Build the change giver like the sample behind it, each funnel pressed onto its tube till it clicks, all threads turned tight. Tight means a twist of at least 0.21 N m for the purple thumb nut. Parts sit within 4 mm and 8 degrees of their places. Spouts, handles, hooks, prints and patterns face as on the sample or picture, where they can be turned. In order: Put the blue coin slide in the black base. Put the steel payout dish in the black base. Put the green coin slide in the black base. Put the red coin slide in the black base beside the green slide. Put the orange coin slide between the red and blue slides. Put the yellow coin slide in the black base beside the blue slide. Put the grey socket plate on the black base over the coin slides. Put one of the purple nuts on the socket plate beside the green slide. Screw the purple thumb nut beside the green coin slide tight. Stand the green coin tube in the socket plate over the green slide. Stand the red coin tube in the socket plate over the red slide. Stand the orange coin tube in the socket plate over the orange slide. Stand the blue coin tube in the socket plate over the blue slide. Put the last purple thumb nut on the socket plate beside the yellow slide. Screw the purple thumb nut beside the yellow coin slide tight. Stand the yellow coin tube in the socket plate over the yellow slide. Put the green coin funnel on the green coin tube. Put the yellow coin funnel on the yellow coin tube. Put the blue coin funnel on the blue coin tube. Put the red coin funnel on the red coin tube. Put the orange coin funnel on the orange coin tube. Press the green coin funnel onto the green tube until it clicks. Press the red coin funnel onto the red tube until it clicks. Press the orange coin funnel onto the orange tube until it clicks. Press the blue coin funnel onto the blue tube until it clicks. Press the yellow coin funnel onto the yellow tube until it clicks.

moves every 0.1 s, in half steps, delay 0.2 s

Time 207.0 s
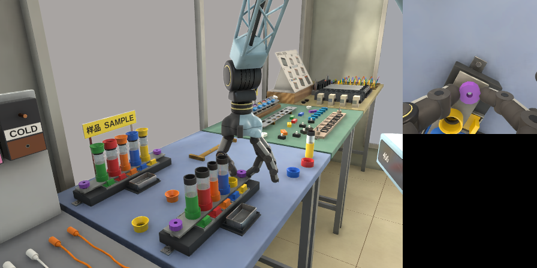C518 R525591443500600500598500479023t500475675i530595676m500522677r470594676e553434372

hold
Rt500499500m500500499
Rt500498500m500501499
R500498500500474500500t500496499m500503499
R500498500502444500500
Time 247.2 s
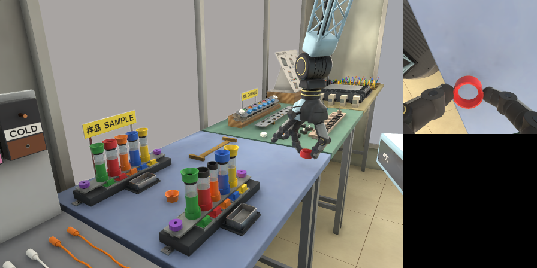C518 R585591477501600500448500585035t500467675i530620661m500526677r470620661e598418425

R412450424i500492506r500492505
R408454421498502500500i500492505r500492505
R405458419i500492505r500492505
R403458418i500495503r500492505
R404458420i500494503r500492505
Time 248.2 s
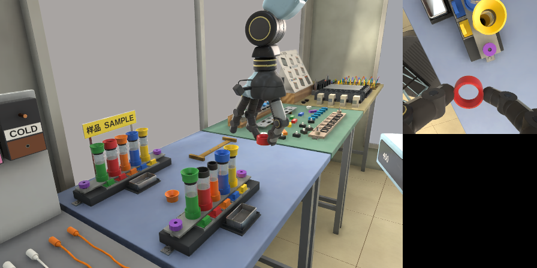C518 R540564440501600501450500587035t500468675i530601674m500526677r470598675e606410395

R404458420500502502500
R405458419
R406468421
R408482423
R421512435498502501500
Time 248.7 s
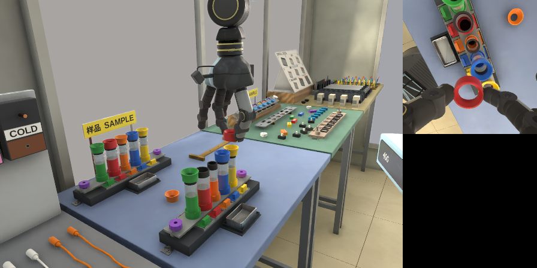C518 R513552418501600501451499587035t500468675i530595676m500526677r470597676e601411391

R441542448
R466562471
R484564488
R499544498
hold
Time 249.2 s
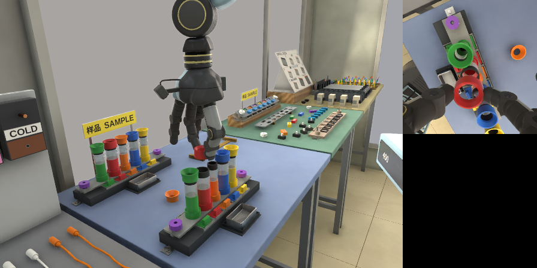C518 R497559405501600501452500588035t500468675i530595676m500526677r470597676e586415389

hold
R500498500500500500500
hold
hold
R500502502
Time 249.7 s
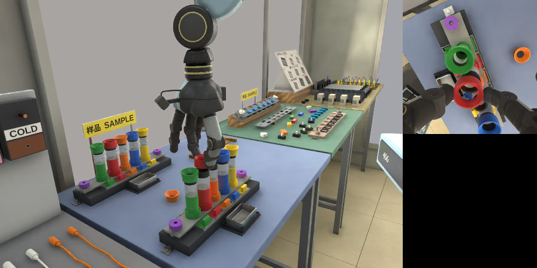C518 R497563405501600500452500588035t500468675i530595676m500526677r470597676e583417390

R497506503
R497510503
R498512501
R500514500
R500514500
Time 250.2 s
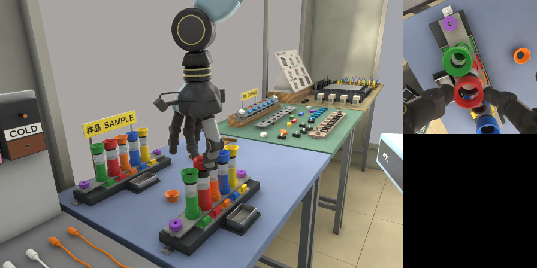C518 R496565405501600500452500588035t500468675i530595676m500526677r470597676e581417390

R500514500
R500514500
hold
hold
Rt500510498m500486496
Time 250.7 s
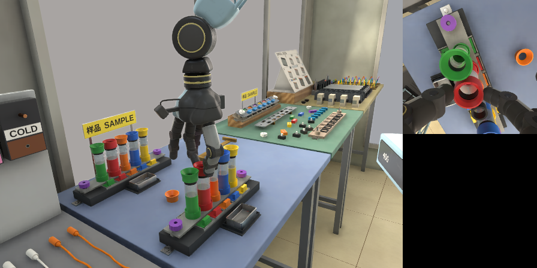C518 R496568405501600500452500588035t500468675i530595676m500526677r470597676e579418390

Rt500504499m500494499
R502500500t500499500m500500501
Rm500501500
Rt500499500
R500502500t500499500m500501499
Rt500498500m500502500
R500496500t500493500i500507497m500508500r500506497
R500476500t500489500i500518490m500512500r500515491
R497452503500502500500t500491500i500520488r500516490
R483432520500514500500t500495500i500518488m500506500r500515490
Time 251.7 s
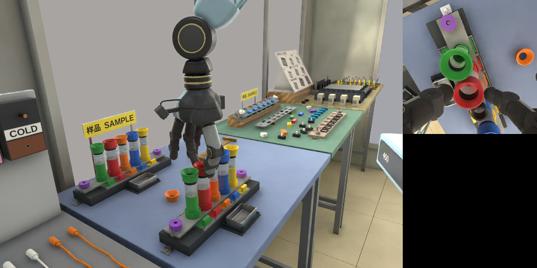C518 R496568405501600500452500588042t500465675i530596676m500530678r470598675e579418390

R464432538500528500500i500514490r500514489
R447482555500542500500i500510492r500511491
R438540565498550500500r500508493
R436582565498552500500
R441590562500548500500
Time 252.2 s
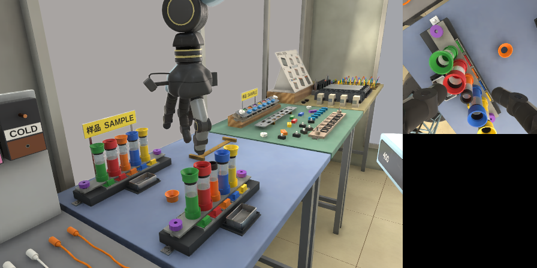C518 R490555412500600500468500595060t500457675i530622659m500540678r470620661e581417391

R452590552502540500500i500501499
R460588544501532502500
R469588533501526502500
R480582524501518502500
R489572512501510502500r500501500
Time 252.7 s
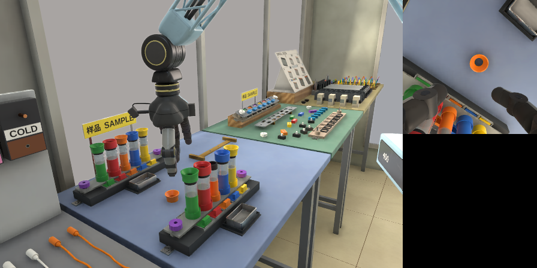C518 R477577426502600499506500600060t500457675i530624657m500540678r470624657e558431396

R494558507501506502500
R500534502
R500514500500500500500
hold
hold
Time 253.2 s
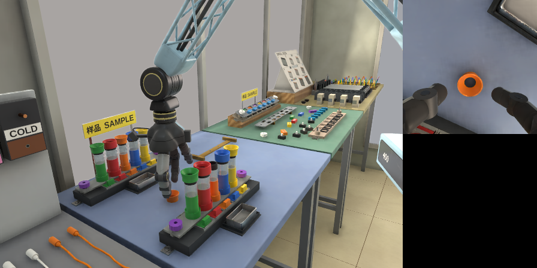C518 R474593430501600500516500599060t500457675i530625657m500540678r470625657e547439398

R500508500t500501500m500499500
R502516500t500505500m500495500
R502526500
R502526500500500502500
R502524500t500504500m500496500
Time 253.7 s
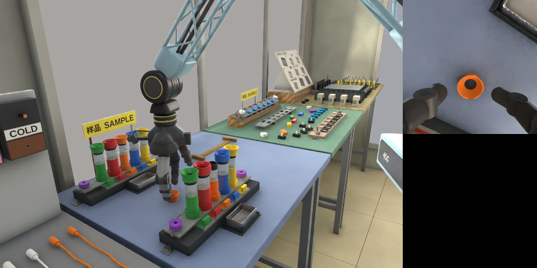C518 R474595430501600500515500599058t500458675i530625657m500539678r470625657e546441398

R500518502t500504500m500496500
R500510500t500504500m500496500
R500504500t500504500m500496500
Rt500504500m500496500
Rt500504500m500496500
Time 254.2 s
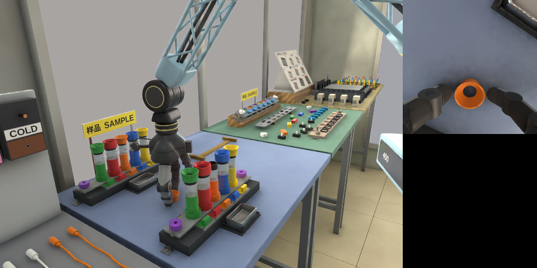C518 R474601430500600500515500599046t500464676i530625657m500533678r470625657e543443400

Rt500504500m500496500
R500494500t500504500m500496500
R502472499502498500500t500504500m500496500
R505446497502496500500t500501500m500498500
R515414491500488500500t500505498i500496504m500491497r500497502
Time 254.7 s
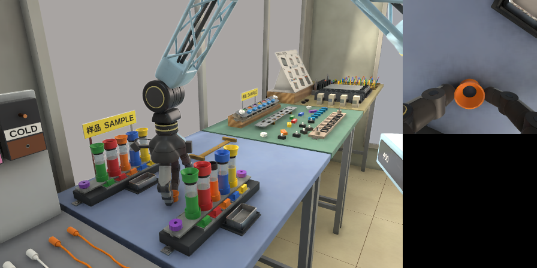C518 R474601430500600500515500599036t500468676i530625657m500528678r470625657e543443400

R526392488500478500500t500509497i500493506m500484494r500493506e575438496
R540384479500466498500t500510497i500493506m500483494r500493506
R552386474500458498500t500511497i500492506m500483495r500492506
R560394467499450498500i500492506r500492506
R567400463499444498500i500492506r500492506
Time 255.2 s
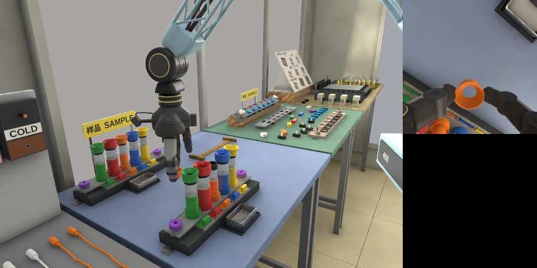C518 R479579427500600501501499600032t500470675i530619662m500526677r470620661e559430397

R574408461499440498500i500492505r500492505
R574424459500438498500i500492505r500492505
R566472465500444498500i500492505r500492505
R552520474499456496500i500492505r500492505
R529554484499474496500i500492504r500492504
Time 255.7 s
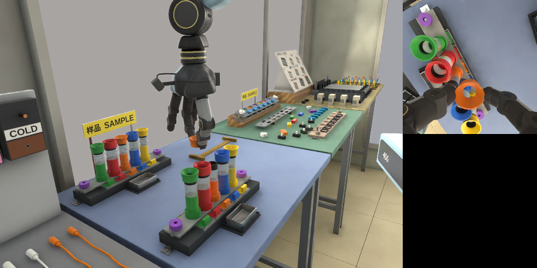C518 R494556419500600500459500591032t500470675i530609669m500526677r470609669e586415393

R510556494
R505536497
Ri500496501r500496501
R500500500
hold
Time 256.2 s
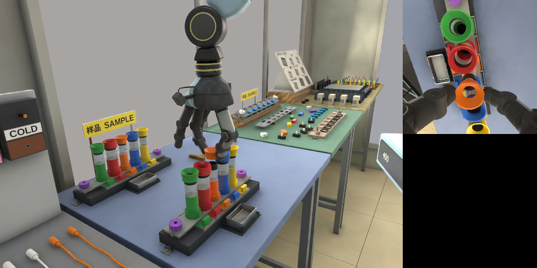C518 R503563414501600501436500577032t500470675i530598675m500526677r470598675e586416393

hold
R500500500
R500502500
R498504500
R496510499
